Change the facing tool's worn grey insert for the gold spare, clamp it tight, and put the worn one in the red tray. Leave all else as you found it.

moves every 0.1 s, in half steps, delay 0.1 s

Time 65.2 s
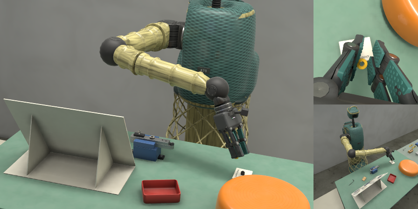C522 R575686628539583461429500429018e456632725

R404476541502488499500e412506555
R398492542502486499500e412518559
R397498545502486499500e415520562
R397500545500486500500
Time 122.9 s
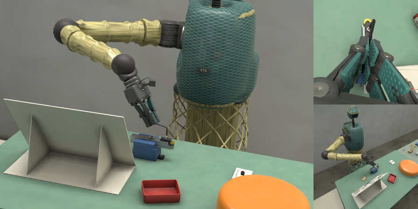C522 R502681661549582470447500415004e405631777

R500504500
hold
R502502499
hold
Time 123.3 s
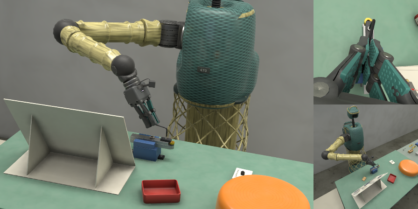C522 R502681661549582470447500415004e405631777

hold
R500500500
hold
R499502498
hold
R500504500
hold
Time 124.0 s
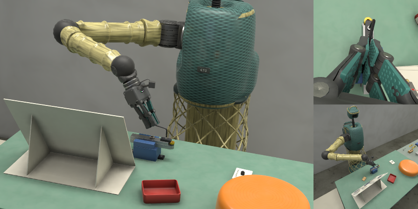C522 R502682661549582470447500415004e405631777

R500504500500498500500
R499502496500492500500
R498502494500488500500
R502500499500498500500
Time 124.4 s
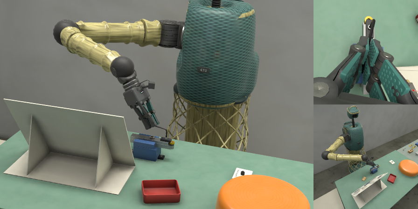C522 R501683661550582472451500413004e405633776

R506502506500512500500
R507500508498518501500
R506500506500516500500
R503500503500506500500
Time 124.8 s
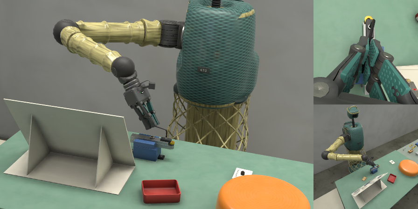C522 R502683662548582467444499417004e404630778

R500500500500496500500
R499502498
hold
R502502499
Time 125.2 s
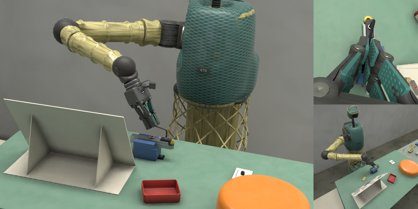C522 R502683662548582468445500417004e404631778

hold
hold
R506502506500516500500
R511502513499530498500
R516500516497536499500
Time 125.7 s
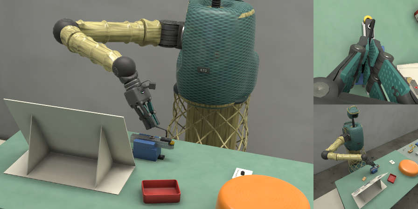C522 R503683663546581464438500421004e404629780

R517500516500536500500
R519498515500538500500e503478501
R521500512500538500500
R521500512502536499500
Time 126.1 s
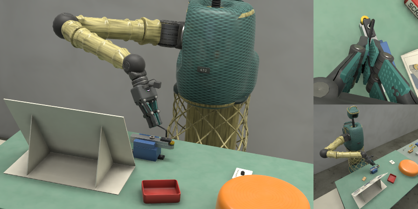C522 R506683666534581452419499441004e404624780

R522500510501536497500
R522500510501538497500
R523500507500538500500
R523500505500538500500
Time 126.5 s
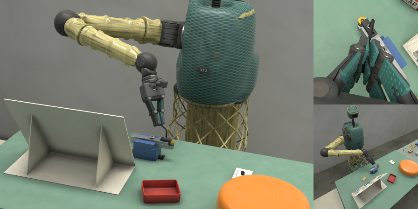C522 R510683668521581445407500464004e407620776

R525500505500538500500
R524500503500538500500e528496456
R526500502500538500500
R525500500499540498500
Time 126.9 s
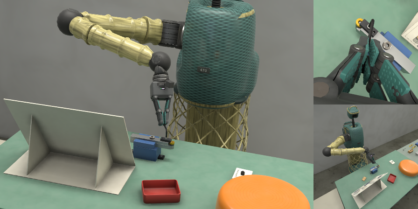C522 R514683669505581441401499490004e413618767

R525500499499540498500
R526500496500540500500
R525500494500540500500
R525500492500540500500
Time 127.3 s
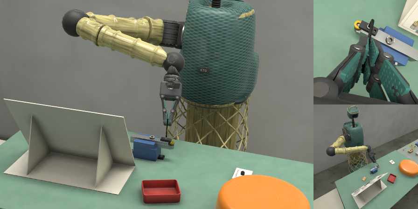C522 R519683669489581442401499517004e422615756

R525500492500540500500
R524500490500540500500
R524500488497540499500
R521500487497536499500e548506453
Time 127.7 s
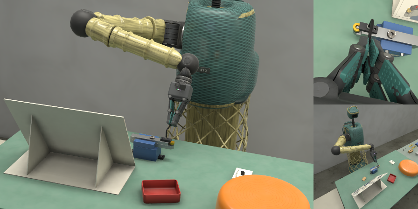C522 R523683668474581447410499543005e432613746

R517500488500530500500
R513500489500524500500
R510500491497518499500
hold
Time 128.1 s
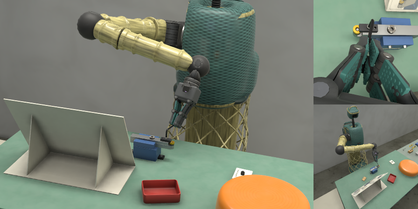C522 R526683667465581453419499558004e438613740

hold
hold
R503500495500506500510
hold
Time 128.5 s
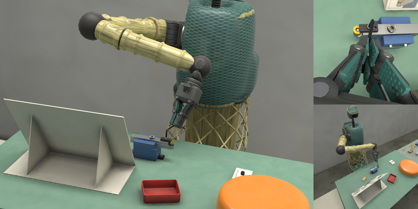C522 R526684666465581453420500559005e439614740

R503500497
hold
R496498493507498496500
R486498483521492485500
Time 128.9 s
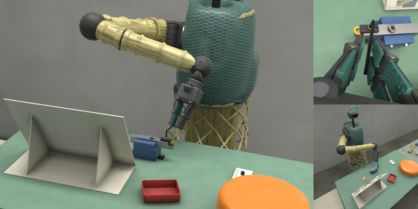C522 R527684666464581454421500561016e439614740

R474498470538488473500
R465498461552484465500
R468498460552484465500e479546507
R478498469540488473500
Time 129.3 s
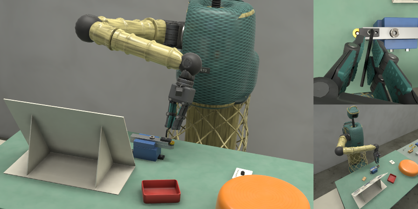C522 R521683659485596478415499553016e433620743

R488500483524492484500
R496498493508496493500
R500498500501500497484
R500500500500500500500
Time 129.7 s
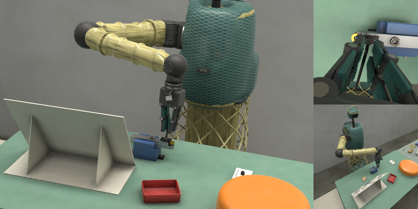C522 R518683656496600493413500548016e433624742

hold
hold
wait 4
R500488500
R496474501498498501500
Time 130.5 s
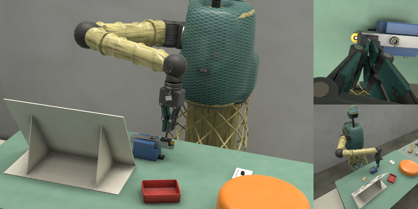C522 R518683656496600493412500548004e433623742

R471464509496480501500
R445470519496460501500
R420484525496448501500
R410494526496440501500e434518569
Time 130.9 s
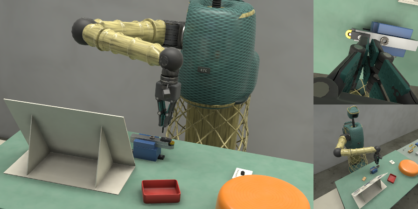C522 R510677658497599489405500530004e425621751

R410496528496438501500e432524576
R411496532496438499500e438522576
R412498534496438499500e440518582
R410498534496436499500e444520582
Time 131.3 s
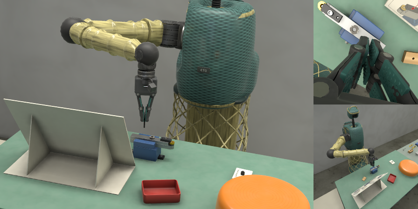C522 R491676665502599485401500485004e411626768

R408496535495436497500e448522583
R409496537497436497500e452528582
R408498539497436497500
R405498538497438497500
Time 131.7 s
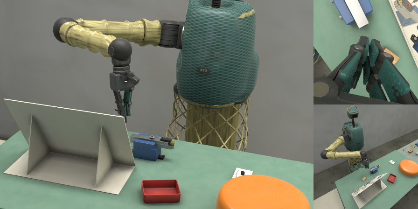C522 R471676673511598485419500441004e400631785

R407496538497438497500
R405496538498436494500
R405498538498438494500e480520557
R403498539499438496500e484520549
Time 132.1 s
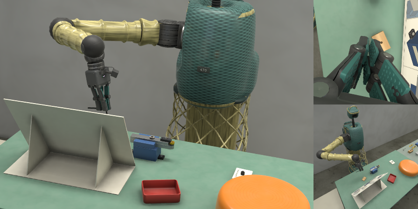C522 R450675681521597489454500411004e395635800

R404498541499438496500e488512542
R403498539501438496500e491508532
R409514537501442496500e493512525
R420536531501448496500e495516518
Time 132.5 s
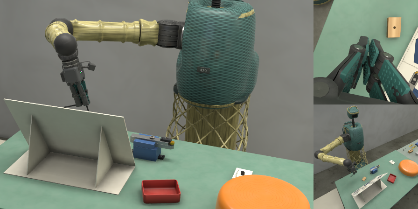C522 R429675689527596499498500400004e393638808

R445560519501466497500e497522509
R472578511502482499500e498524507
R492588502501492502500e497528505
R500586500
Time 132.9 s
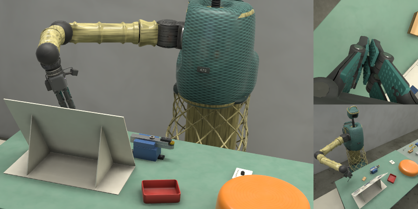C522 R418689693529596506520500402004e392643810

R502572499
R503560501
R503540501
R502524499
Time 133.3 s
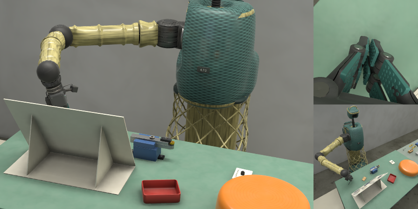C522 R418704693528596506520500402004e392647810

hold
R502502499500500500510
R500502500500500500507
hold
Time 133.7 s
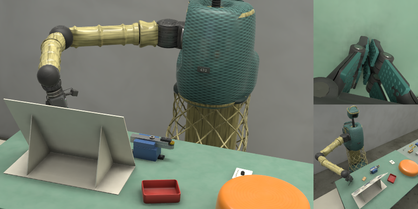C522 R418706693529596506520500402013e392647810

R503498501
hold
hold
hold
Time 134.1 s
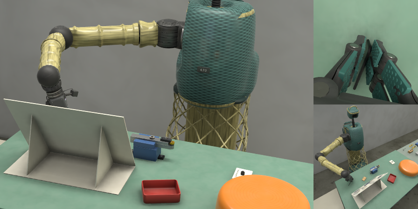C522 R418706693529596506520500402013e392647810

R501504491500500500504
R505506482500500500521
R508508479
R507506481
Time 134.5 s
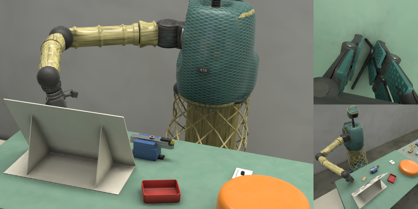C522 R419707691529596506520500402034e393648807

R503502489
hold
hold
hold
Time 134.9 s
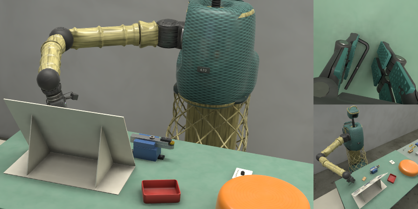C522 R419708689529596506520500402034e393648805

R502476499
R502450499
R503432501
R503424501e498484501
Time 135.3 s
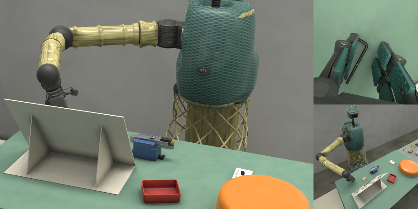C522 R419700689529596506520500402034e393645806

R502422499
R505424496500502500500
R527436487501514497500
R555454476501530496500
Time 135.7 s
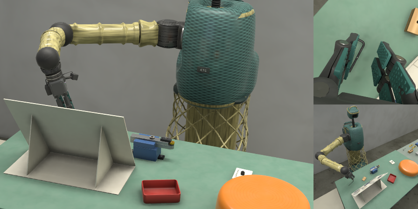C522 R421684688530595504516500401034e393640804

R581478464502542493500
R596490457499552490503
R603498455498556488500e505510482
R602498458496556489500
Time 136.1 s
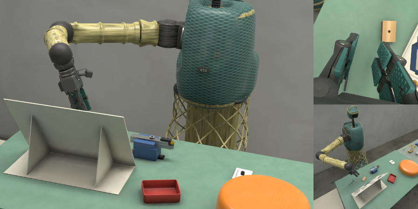C522 R440681679535593493480500402037e394640800

R602500458495556489500
R602498458495556489500
R600498458493556490500
R600498458491556490500e510498472
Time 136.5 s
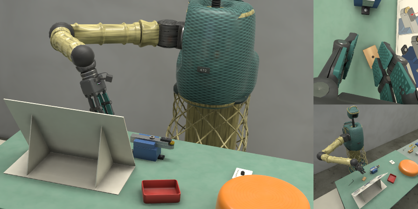C522 R462681670535590475442500418037e396639795

R599498461491556490500e513496467
R601500460491556492503e516494457
R601498460489558493500e524486444
R601498462488556495500e528484437
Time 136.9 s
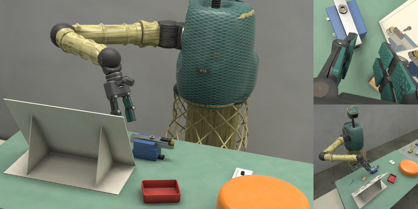C522 R482680662526586457414500449040e400637786

R598500465488554495500e537488425
R590502468489550497500e541492422
R568510475489538499500
R543512484494524500500
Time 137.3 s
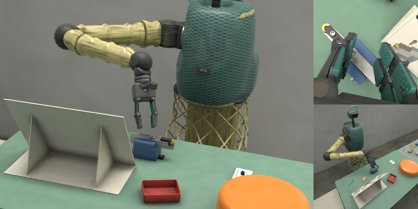C522 R501681655510582444402500482040e408635771

R521510493496512499500
hold
R500500500
R500498500500500500500
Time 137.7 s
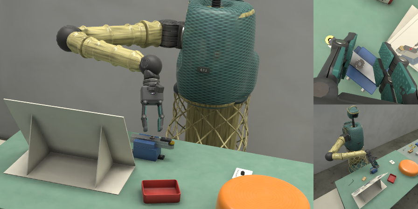C522 R503682654508581442401500487040e410636768

R500502500500500500490
R503516501
R503528501
R503530501
R501524502
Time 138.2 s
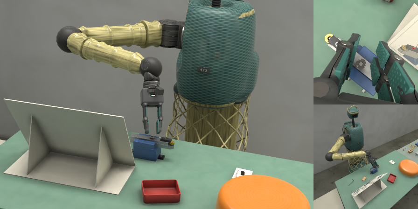C522 R504686654508581442401500487030e410637767

R501514502
hold
hold
R502500499500500500470
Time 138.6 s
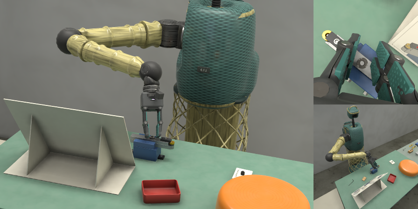C522 R504689654508581442401500487030e410638768

hold
hold
R500498500
hold
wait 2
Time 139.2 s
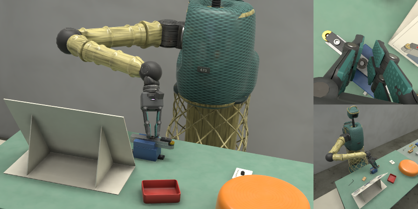C522 R504689654508581442401500487018e410638768

R500480500
R503460495
R506452471
R509460441e529486459
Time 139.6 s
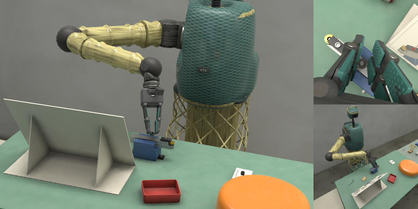C522 R504682652508581442401500487018e411635766

R513478414e541496443
R514494403498500501500e547502437
R515498399e547504441
R515498399e549504443
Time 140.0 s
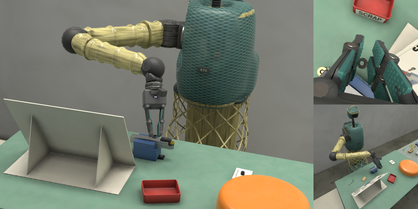C522 R506679632508581443401500487018e420634754

R515500399496502501500e553508442
R515498399
R515500399496500499500
R513500402496500499500
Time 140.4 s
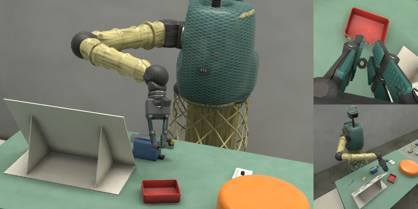C522 R509679611508581442401500487018e433635740

R512510406
R512522412496500501500
R511544434
R505556456
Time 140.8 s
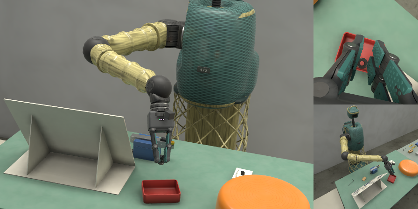C522 R512684593508580441401500487018e446638730

R502554479
R500540494e502528499
R502522499498500501500
hold
